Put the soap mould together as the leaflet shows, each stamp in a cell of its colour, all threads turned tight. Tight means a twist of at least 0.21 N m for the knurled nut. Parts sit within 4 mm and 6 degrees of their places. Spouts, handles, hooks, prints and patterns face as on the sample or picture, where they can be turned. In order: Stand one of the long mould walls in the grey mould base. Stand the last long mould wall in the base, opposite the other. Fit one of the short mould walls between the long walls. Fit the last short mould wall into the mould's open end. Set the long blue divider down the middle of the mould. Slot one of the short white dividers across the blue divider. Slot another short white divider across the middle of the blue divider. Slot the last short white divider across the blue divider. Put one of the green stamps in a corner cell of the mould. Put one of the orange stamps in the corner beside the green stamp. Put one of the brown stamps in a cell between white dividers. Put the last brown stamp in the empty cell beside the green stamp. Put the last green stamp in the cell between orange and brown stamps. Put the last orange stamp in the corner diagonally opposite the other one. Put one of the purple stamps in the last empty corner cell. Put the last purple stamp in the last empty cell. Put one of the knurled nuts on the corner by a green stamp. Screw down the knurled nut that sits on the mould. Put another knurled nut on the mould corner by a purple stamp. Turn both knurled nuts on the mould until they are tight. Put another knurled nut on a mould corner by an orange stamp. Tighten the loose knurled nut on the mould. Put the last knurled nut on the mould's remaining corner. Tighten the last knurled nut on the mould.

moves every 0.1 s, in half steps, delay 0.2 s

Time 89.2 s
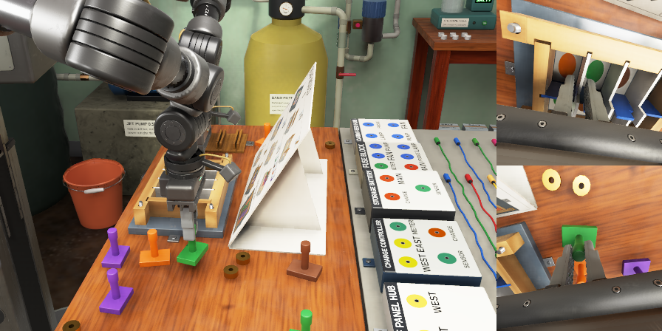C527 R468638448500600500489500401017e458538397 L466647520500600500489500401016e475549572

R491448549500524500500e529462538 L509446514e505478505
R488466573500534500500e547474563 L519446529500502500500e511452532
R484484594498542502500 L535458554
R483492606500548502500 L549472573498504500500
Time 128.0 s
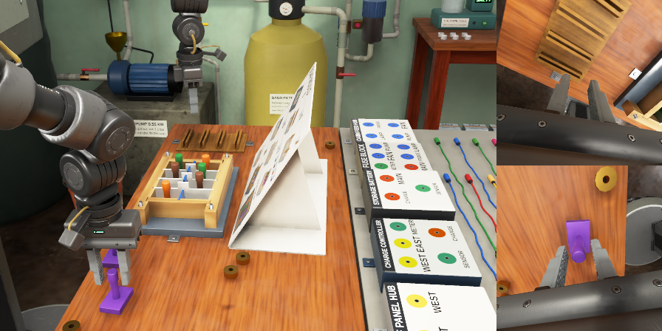C527 R436647425500600500400500505034e415541379 L459630583500600500518500402027e441527631

hold
hold
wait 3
R500480500500500500506
R500458500
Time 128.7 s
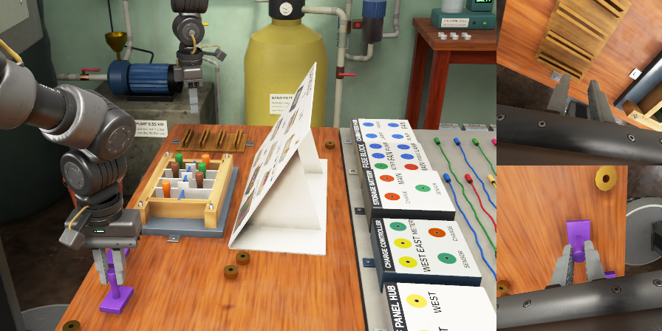C527 R436646425500600500400500505016e416541379 L459631583500600500518500402027e441527631

R500432500
R498420502500498500500e494448493
R503420512500492500500e502450500
R510430524498484500500e519458510
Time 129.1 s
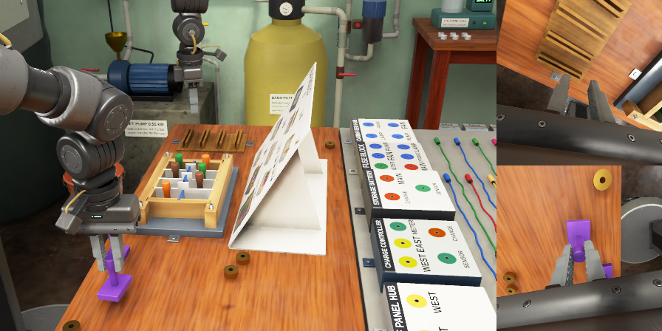C527 R436637425500600500400500505017e414537378 L459631583500600500518500402027e441527631

R520450545498468502500e540470532
R531468563500454502500
R537486580500442500500
R541494589500438500500
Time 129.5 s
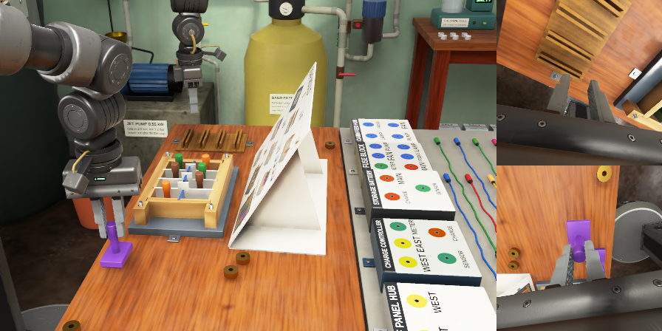C527 R439625431500600500400500490017e417528379 L459630583500600500518500402027e441527631

R542500595500432500500
R542500595500432500500
R542498595500432500500e566496592
R542500595500432500500e560494595
